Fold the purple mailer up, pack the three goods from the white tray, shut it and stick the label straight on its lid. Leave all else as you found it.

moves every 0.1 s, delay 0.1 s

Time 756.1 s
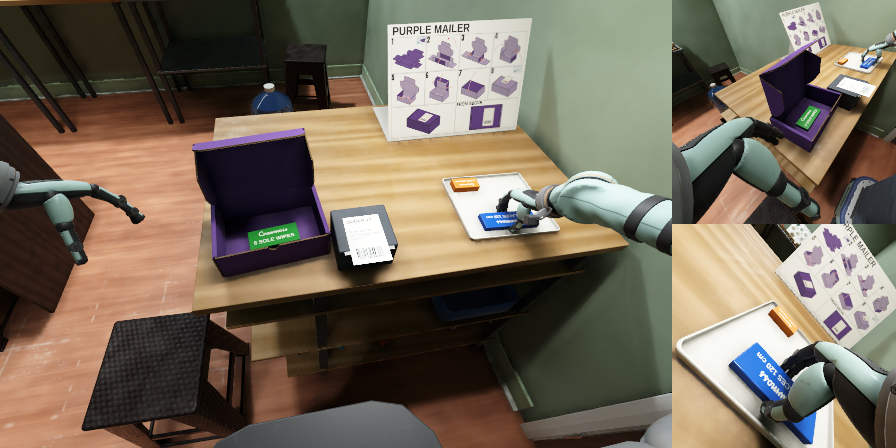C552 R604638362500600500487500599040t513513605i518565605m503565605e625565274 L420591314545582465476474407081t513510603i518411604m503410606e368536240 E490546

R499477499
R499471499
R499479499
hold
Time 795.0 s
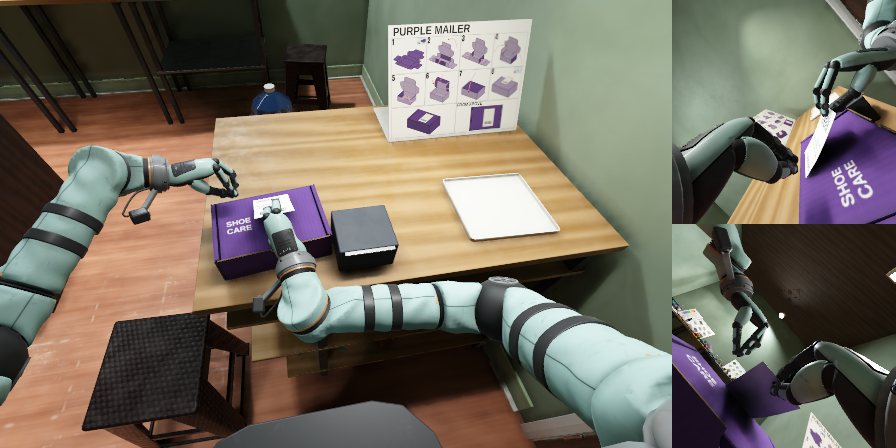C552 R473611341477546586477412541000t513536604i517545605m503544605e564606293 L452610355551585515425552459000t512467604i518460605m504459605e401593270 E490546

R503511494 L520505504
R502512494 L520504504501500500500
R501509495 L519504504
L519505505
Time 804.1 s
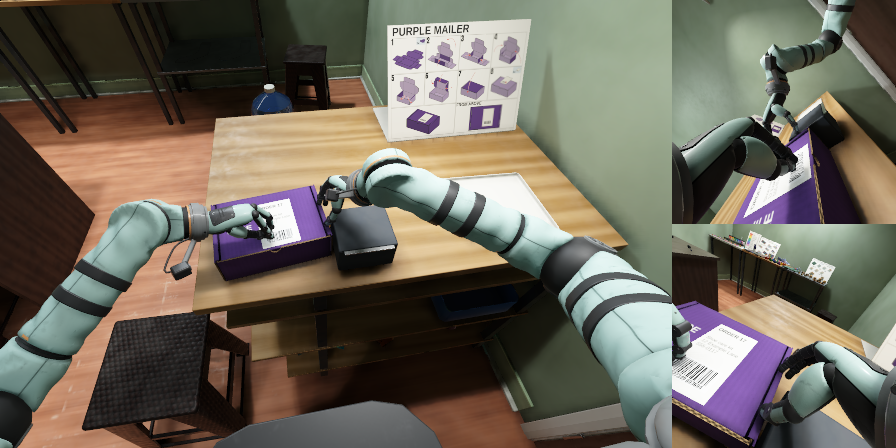C552 R496621353461591488477503597046t513510604i518568606m503568605e585590301 L469619336551585516425552459000t511463604i518459605m503458605e401605257 E490546

L500500502
hold
Ri499502499
Li500502500
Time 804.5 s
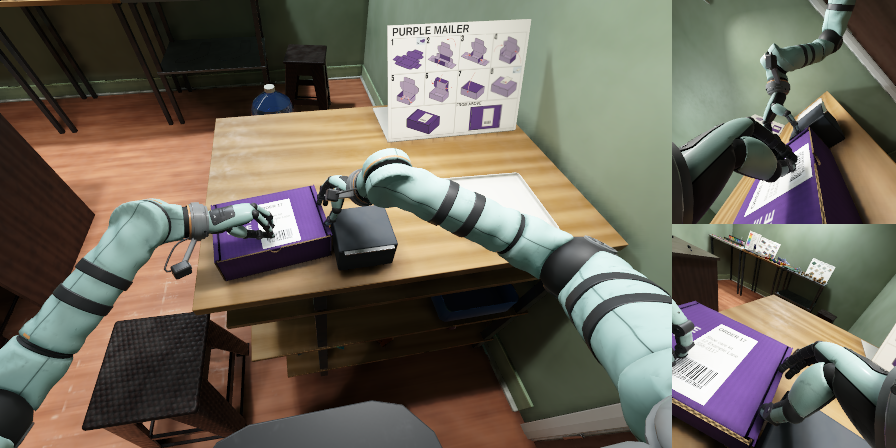C552 R496621353461591488477503597046t513510604i518568606m503568605e585590301 L469619337551585516425552459000t511463603i518458605m503458605e401605257 E490546

hold
L500501497t501499500
L501504492
Rt499505501i498502501 L502505492
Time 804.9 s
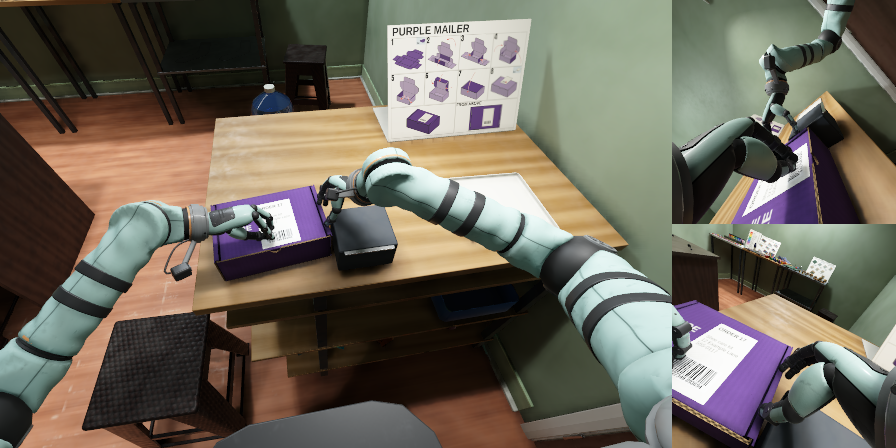C552 R497621353461591487477504597047t513510604i518569604m503568605e585590301 L469620335551585516425552459000t511464603i518458605m503458605e401605256 E490546

L503505496t501498499
Ri498501501 L506503501
Rt499504500 L512501504
L517501506
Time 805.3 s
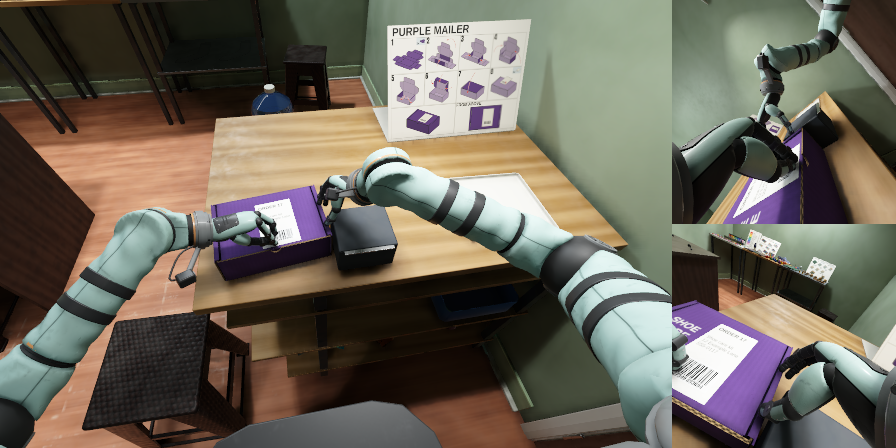C552 R497621353461591487477504597046t513510605i518569605m503568605e585590302 L472622335551585516425552459000t511463603i518458605m503458605e401607255 E490546

Rt500503499i500498500m500499500 L518500506t501500500
Rt500506499i500495500m500498500 L518500506t501498499i500504498m501505499
Rt500509499i500494500m500497500 L518500506t501496499i499504498m501503499
Rt500507499i499495500m500498500 L515498505i499505498m501505499
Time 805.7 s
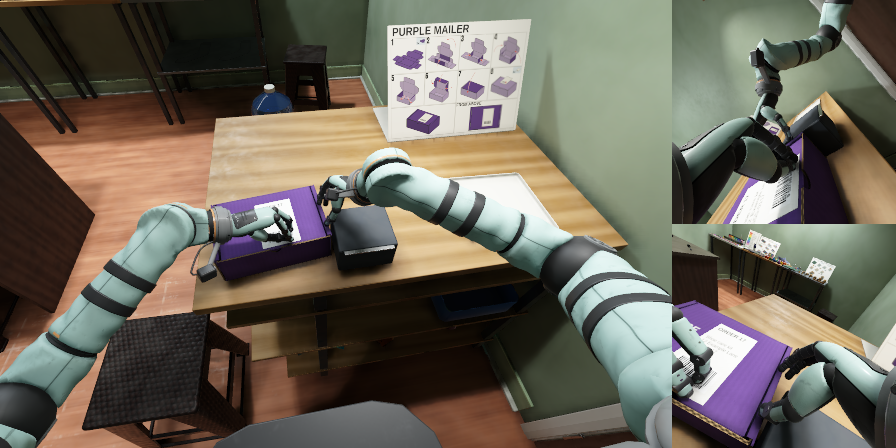C552 R497621353461591488478504597045t514510605i519568605m503567605e585590301 L479622337551585516425552459000t511463603i519459605m503459605e405607259 E490546

Rt499505500i499497500m501500500 L508494502m500504499
Rt499502500i499498500m500501500 L502492500t502495499i499504499m500502499
Rt499501500i499499500 Lt502493498i499505498m500502498
Rt499500500i499500500m500501500 Lt502492498i499506498
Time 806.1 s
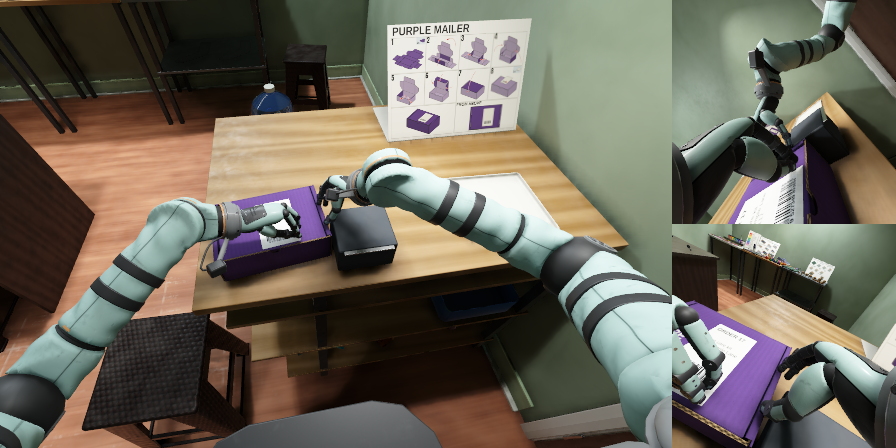C552 R497621353461591488478503597042t513513604i519567605m503567605e585590301 L482620337550585516425552459000t511463603i518459605m503460606e407607261 E490546

Rt499499500m500501500 L500498500t502491497i499507497
Lm500503498
R503497501m500501500 L494490500t502495498i499504498m500500499
R509481505t499498500i499500500 L485475501t501511502i500490502m500486502
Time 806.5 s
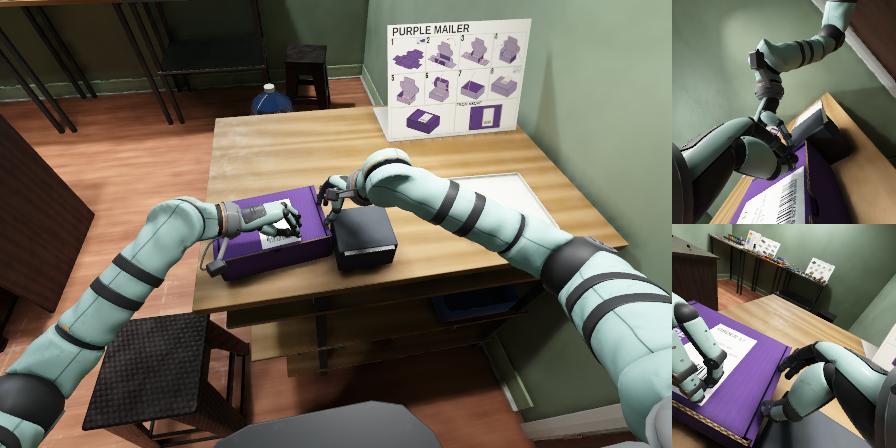C552 R497621353461591488478504597042t513513604i519568605m503568605e585590301 L482619337551585516425552459000t511462603i519459605m503458605e407606261 E490546

R517470512t500497500i499501500m500501500 L475468499t501530502i501472502m499469502
R525473518t500498500 L467473495t501536501i501470501m499469500
R529480522 L461479494t500528499i499475499m500479498
R529484524 L459483494t500514499i498486498m501490498
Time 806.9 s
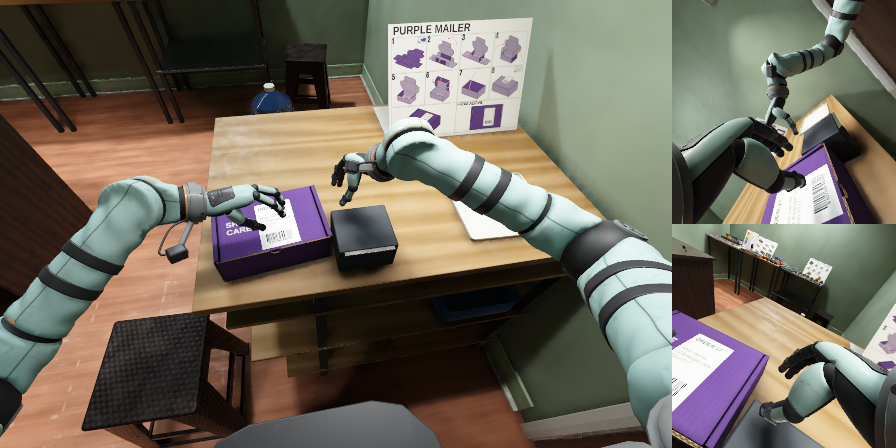C552 R506611359461591487478504597045t513510604i518568605m503568605e590584302 L470607336550585516425552459044t512488606i520434607m503430607e399600260 E490546

R526486524 L459484494m501496499
R522489520 L460485495
R515492513 L465487495
R507496505 L470489495
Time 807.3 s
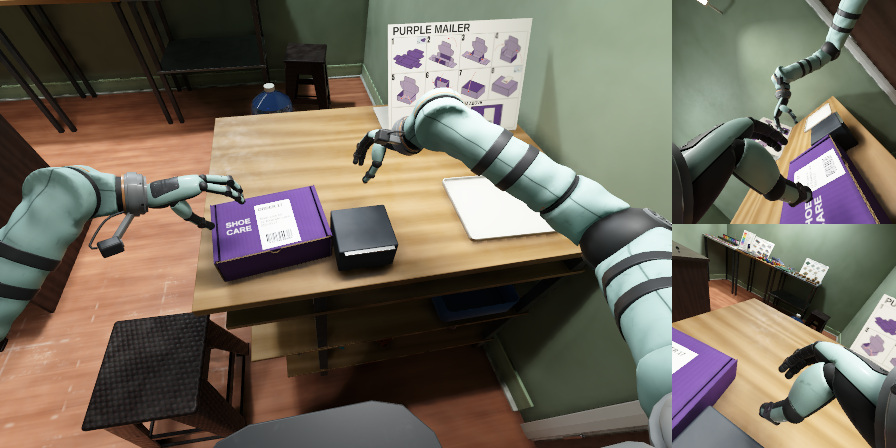C552 R516606369461591487478504597045t513510604i518568605m503569605e593578303 L451601334551585516425552459060t512497605i518424606m503424605e389595254 E490546

L479492496
L492495498
L499498499
hold
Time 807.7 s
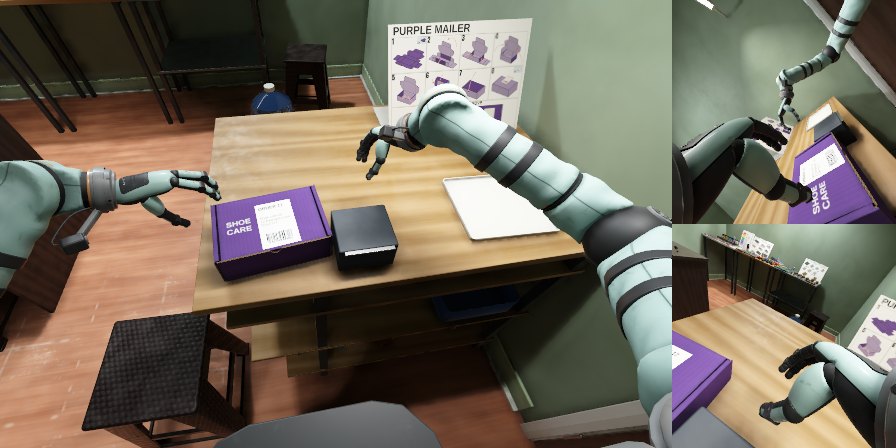C552 R517605370462591487478504597045t513510604i518568605m503569605e594577303 L444598333551585516425552459060t512497605i518424606m503424605e385592252 E490546

hold
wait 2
L501498497
hold
hold
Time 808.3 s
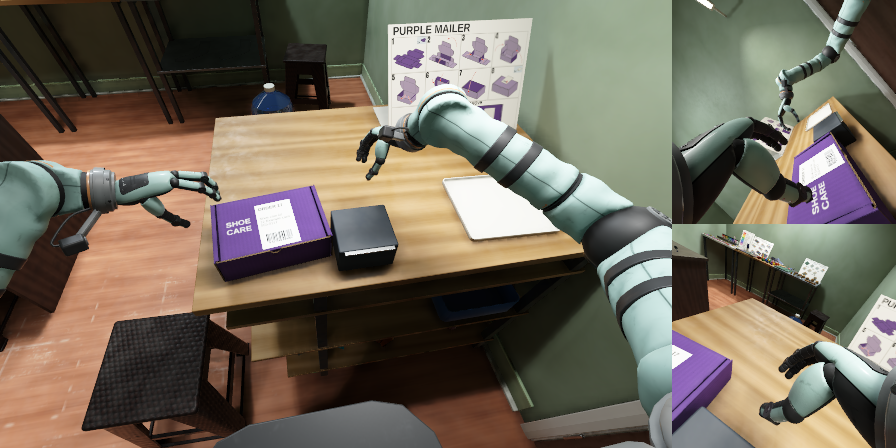C552 R517605370462591487478504597045t513510604i518568605m503569605e594577303 L444598333551585516425552459060t512497605i518424606m503424605e385592251 E490546

hold
hold
hold
hold
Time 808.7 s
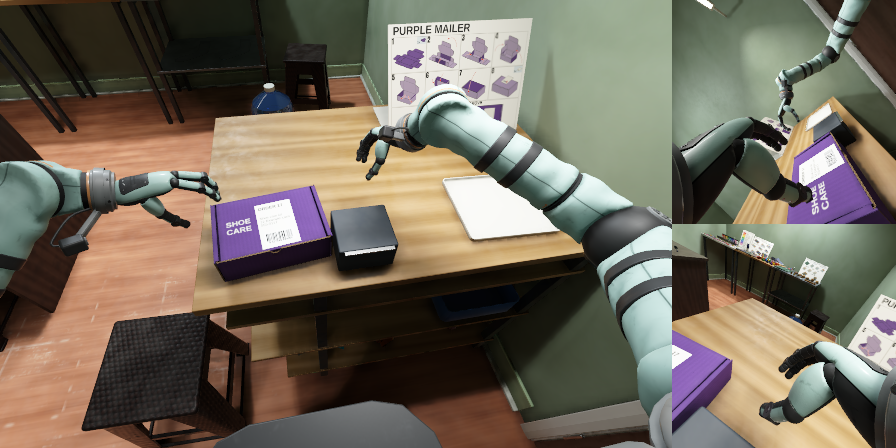C552 R517605370462591487478504597045t513510604i518568605m503569605e594577303 L444598333551585516425552459060t512497605i518424606m503424605e385592251 E490546

hold
hold
hold
hold
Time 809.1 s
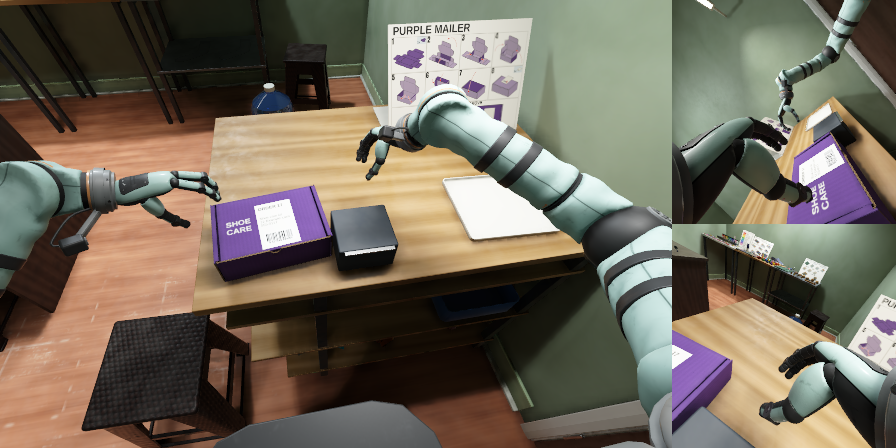C552 R517605370462591487478504597045t513510604i518568605m503569605e594577303 L444598333551585516425552459060t512497605i518424606m503424605e385592251 E490546

done
